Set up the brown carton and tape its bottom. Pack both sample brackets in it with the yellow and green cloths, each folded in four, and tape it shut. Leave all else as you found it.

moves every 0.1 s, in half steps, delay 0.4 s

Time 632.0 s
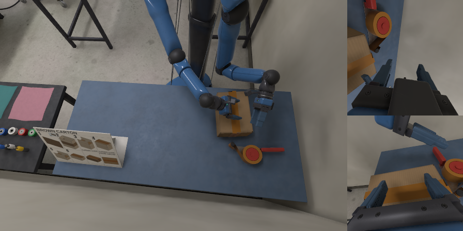C569 R578727339584554498497501400094e492698411 L588705309475547415495412453065e563725410

R501458502e500460500 L501458502e500460500
R500462500e500460500 L501460502e499460503
R500462500e500460500 L500462500e498460501
R500458500e500460500 L500460500e498460501
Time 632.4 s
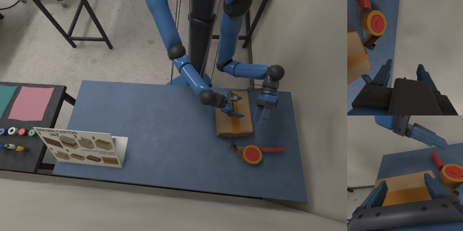C569 R578717338584554498497501400094e492688411 L588696309475547415495412453065e563715410

R498458501e500460500 L500460500e498460501
R498462501e500460500 L500460500e499460503
R500462500e500460500 L498460501e498460501
R500460500e500460500 L498460501e498460501
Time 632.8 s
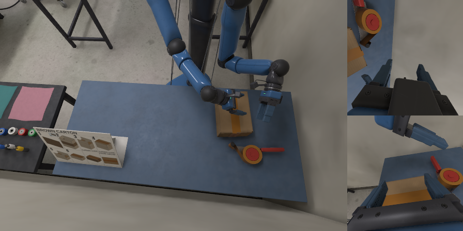C569 R579707339584554498497501400094e492679411 L588686309475547416495412453065e563706410

R500460500e500460500 L500460500e498460501
R500460500e500460500 L500460500e500460500
R501462502e500460500 L500462500e499460503
R501470502e500460500 L500470500e495460507
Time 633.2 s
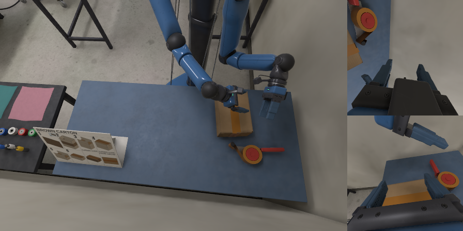C569 R578698339584554498497501400094e492670411 L588676309475547415495412453065e563697410

R500482500e500470500 L501482502e495472507
R500492500 L501492502
hold
hold
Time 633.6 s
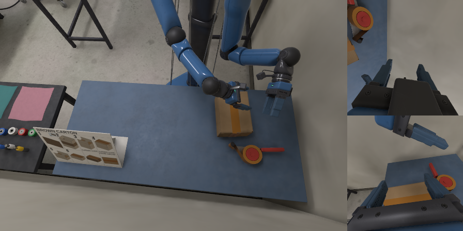C569 R578690339584554498497501400094e492661411 L588669309475547416495412453065e563688410

hold
hold
L498498501
R498498501 B500495504
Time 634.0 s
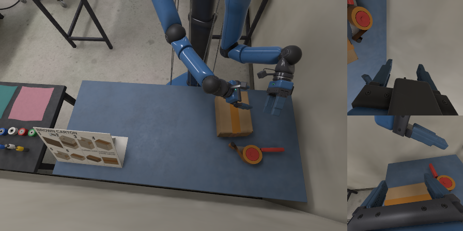C569 R578688339584554498497501400094e492657411 L588667309475547416495412453065e562685411

B499486512
B498474522
R494494505 L494494505499500498500 B498464530
B499455537
B499448542
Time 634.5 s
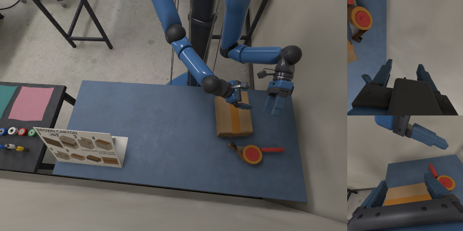C569 R579688339584554498498501400094e492657411 L588667310475547415495412452065e562685411

B498444546
B498442549
B499442549
B499444547
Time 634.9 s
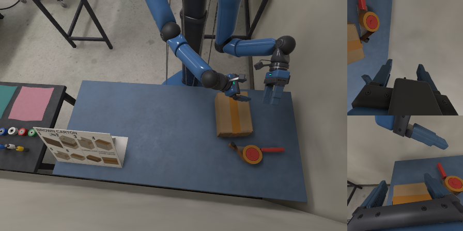C569 R578688349584555505505501400094e483657416 L589667321481547414498412452065e554685422

B499449544
L499500498 B498454539
B498461533
B499470525
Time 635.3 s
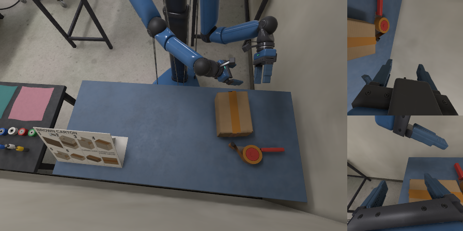C569 R569688372582554517519501402094e467657424 L585666345494547412505412453065e536685440

B499481517
B499492508
hold
hold
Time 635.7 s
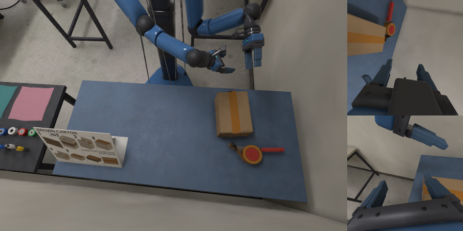C569 R560687392579554528533501406094e454657428 L579666368507547412511412454065e520685453

hold
hold
hold
hold
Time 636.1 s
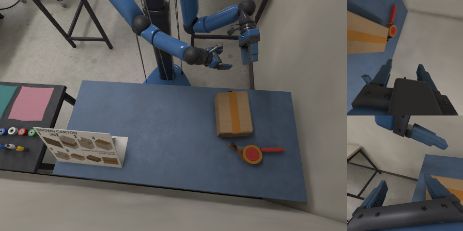C569 R557688395578554531536501407094e451658429 L578666372510547412513412454065e515685456

hold
hold
hold
R496502491498502501500
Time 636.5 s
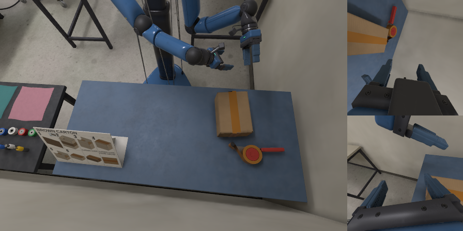C569 R559688395578554531536501407094e451657428 L579667372510547412513412454065e516685456

R486502480495502503500
R472504467492504506500
R463506454490506507495
R453510437487508509500
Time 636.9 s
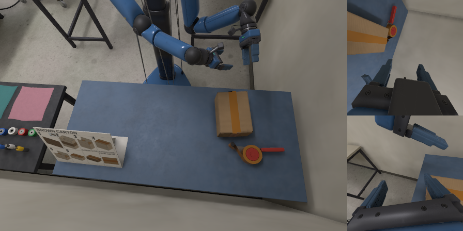C569 R558688395578554531536501407094e451657429 L578666372510547412513412454065e516685456

R446512424481510512492
R441512418480510514500
R438512417482510513497
R433512420482512513500
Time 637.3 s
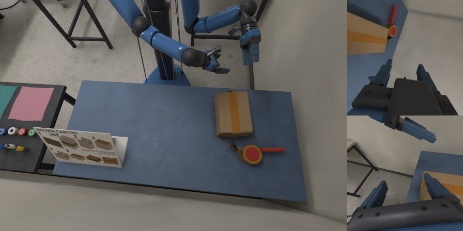C569 R553689388577559525533497406094e448658427 L578666372510547412513412454065e516685456

R429512421481512516496
R426508423481512516500
R423508427484512517496
R422508429484512517500
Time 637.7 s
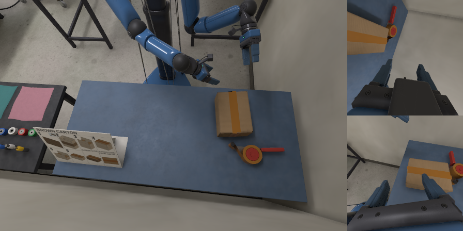C569 R539692371572569511527487405083e443659423 L578666372510547412513412454065e516685456

R420506430484512517496
R417506432486512516500
R416504435487512518496
R414504440487512518500
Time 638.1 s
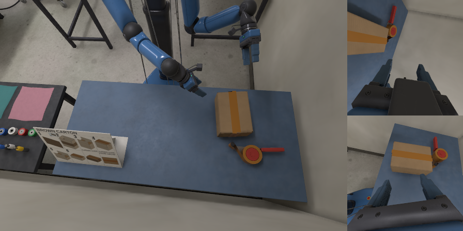C569 R524694356564577496521478405075e438661421 L578666372510547412513412454065e516685456

R411502444487512518497
R409502447489514519500
R405500449489514519496
R404502452489514519500
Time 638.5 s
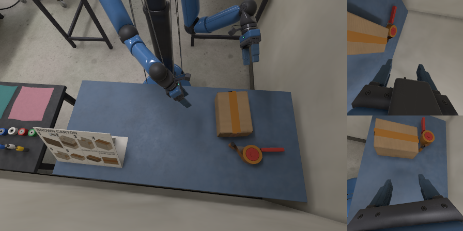C569 R503695339551584481515469406067e432661418 L578666372510547412513412454065e516685456

R403500454490514521496
R402498457490514521500
R400498461492514520500
R398496466492514520500
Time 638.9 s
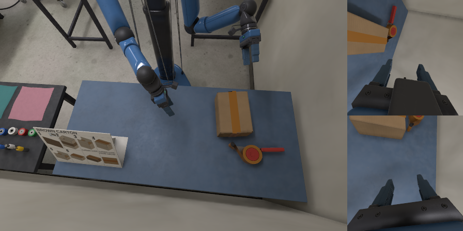C569 R482696328536588469511463408060e427662416 L578666372510547412513412454065e516685456

R398494471492514520495
R396494476492516520500
R395494479495516521500
R394494481495516521500
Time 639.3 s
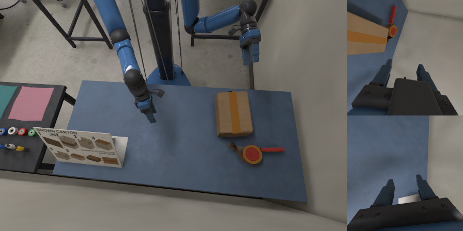C569 R460696319519590460507458409056e421663415 L578666372510547412513412454065e516685456

R395492483495516521496
R394492490496516520500
R394488495496516520500
R394488499497516521500
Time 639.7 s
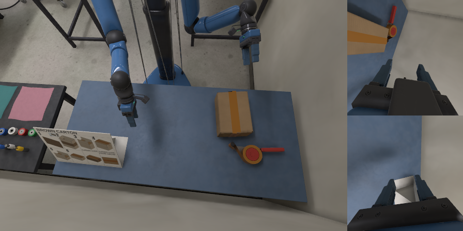C569 R439695314502589455503455411051e416664414 L578666372510547412513412454065e516685456

R393488505497518521497
R393486509497518521500
R395488510499518521500
R403490506500518518500
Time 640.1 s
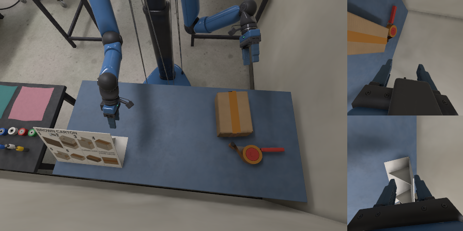C569 R412693311481586453499452412047e410665414 L578666372510547412513412454065e516685456

R411496502499514516500
R422504496497510513500
R433510491498508510500
R449516483
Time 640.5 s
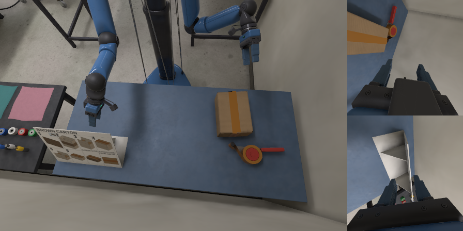C569 R388690314461581456495451413044e405666415 L578666372510547412513412454065e516685456

R460522478501502502500
R470524479
R479518481
R487514487498500501500
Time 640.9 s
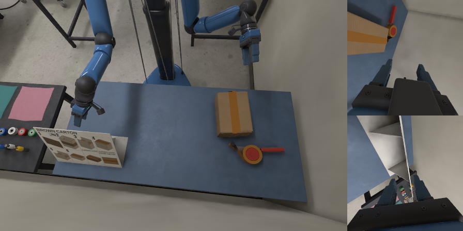C569 R370691313450577460493450414044e400666414 L578666372510547412513412454065e516685456

R490508494
R495502498
hold
hold
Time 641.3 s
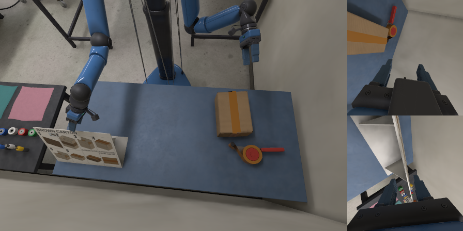C569 R363695309449576461492450413044e397663411 L578666372510547412513412454065e516685456

hold
hold
hold
hold
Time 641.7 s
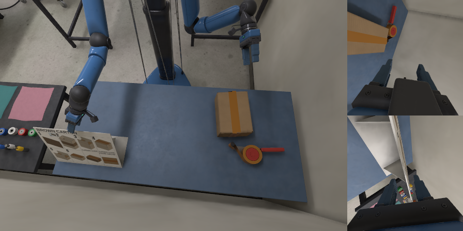C569 R362697308448576460492450414044e397663410 L578666372510547412513412454065e516685456

hold
R497502499500500500497
R494506496
R490512494
R487520491
R485522487
R485522487
R483522488
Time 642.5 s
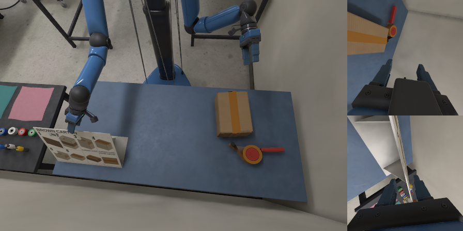C569 R361697308448576460492450414044e397662410 L578666372510547412513412454065e516685456

R483522488500500500497
R485520487
R486518489
R490514494
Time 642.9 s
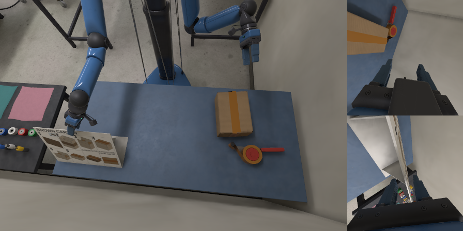C569 R358702305448576460492450414041e395660408 L578666372510547412513412454065e516685456

R494510496
R496504497
hold
hold
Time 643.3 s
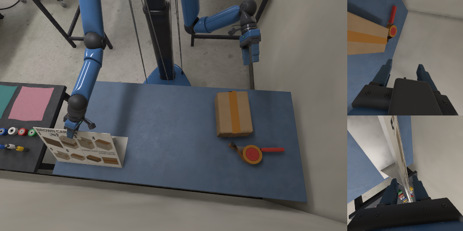C569 R354707303448576460492450414038e393657405 L578666372510547412513412454065e516685456

hold
R500500500502500499462
hold
hold
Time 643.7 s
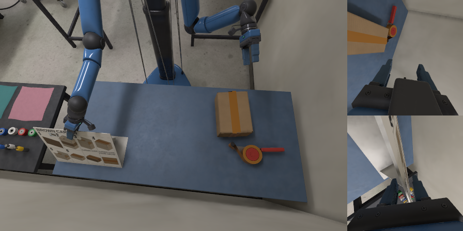C569 R353708302448576460492450414038e393656404 L578666372510547412513412454065e516685456

hold
hold
hold
hold
hold
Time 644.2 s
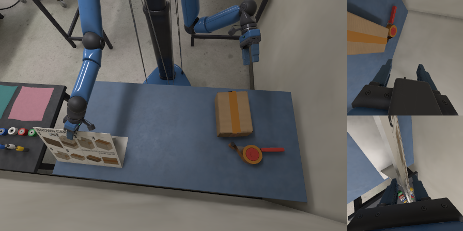C569 R353709302449576461492450413038e393656404 L578666372510547412513412454065e516685456

hold
hold
R500498500
R500496500
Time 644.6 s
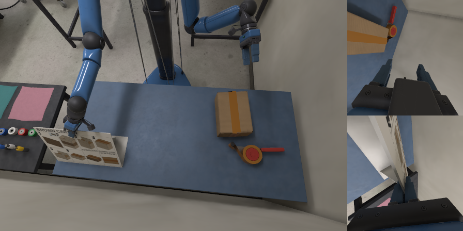C569 R353708302449576461492450414007e393656404 L578666372510547412513412454065e516685456

R500492500
R500488500
R500486500498500501500
R500484500
R501486502
R501488502
R501490502
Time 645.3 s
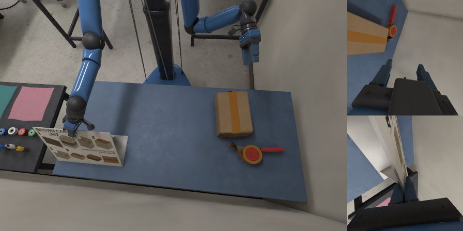C569 R353707302449577462492451413007e393656404 L578666372510547412513412454065e516685456

R500492500
hold
R500496500
hold
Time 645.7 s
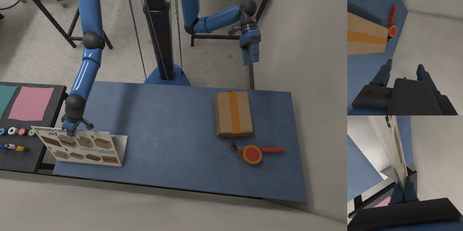C569 R353705302449577461492451413007e393656404 L578666372510547412513412454065e516685456

hold
R501490502
R501482502
R504476503498498501500
R506470504498496501500
R511472508498490501500
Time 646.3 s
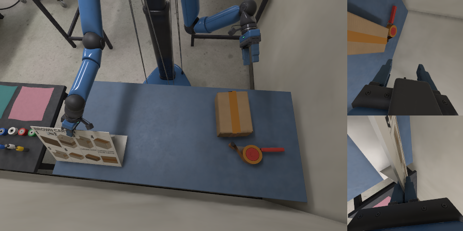C569 R353704302449576461492451413007e393656404 L578666372510547412513412454065e516685456

R517476512498484501500
R521486516498480501500
R525492519498478501500
R526498521498476501500
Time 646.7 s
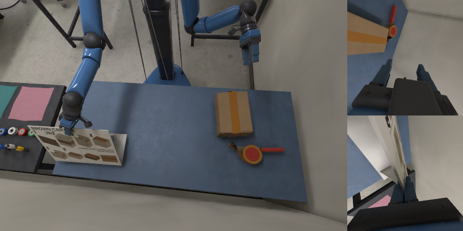C569 R354699302450576460494450413007e393657405 L578666372510547412513412454065e516685456

R528498520498476501500
R528498520498476501500
R528498520498476501500
R527498518498476501500
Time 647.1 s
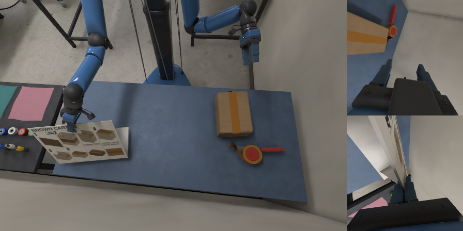C569 R359697306457576452509450414007e394664412 L578666372510547412513412454065e516685456

R527498518500474500500
R529498517500474500500
R529498517498476501500
R530498516498476501500
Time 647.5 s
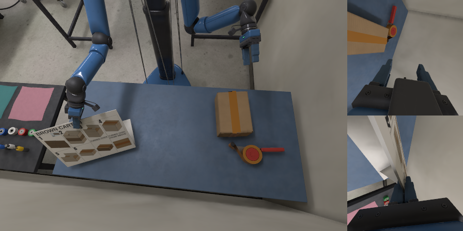C569 R366697310467576444526450417007e394670420 L578666372510547412513412454065e516685456

R530498516500476500500
R530498516500476500500
R530498516497476499500
R530498516497476499500
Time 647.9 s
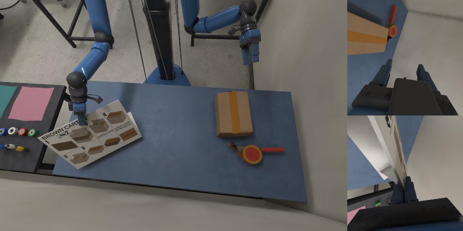C569 R372697313479576438542450424007e395673426 L578666372510547412513412454065e516685456

R530498516498474501500
R530498516500474500500
R530498516500476500500
R532498515498476501500
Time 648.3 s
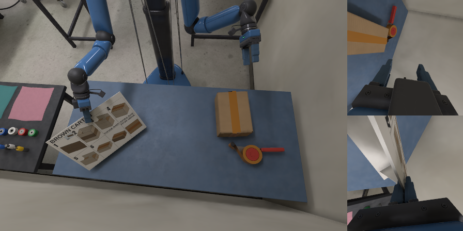C569 R379697317492576436556450434007e395675430 L578666372510547412513412454065e516685456

R533498517500476500500
R533498517499476498500
R534498514499474498500
R534498514500474500500
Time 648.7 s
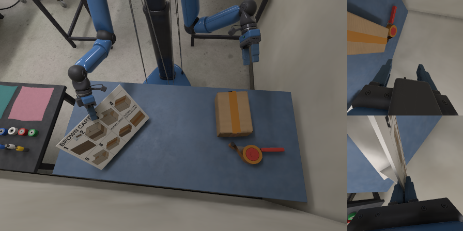C569 R386697320504576435568451446007e395677433 L578666372510547412513412454065e516685456

R534496514498476501500
R535498516497476499500
R535498516499476498500
R535498516500476500500
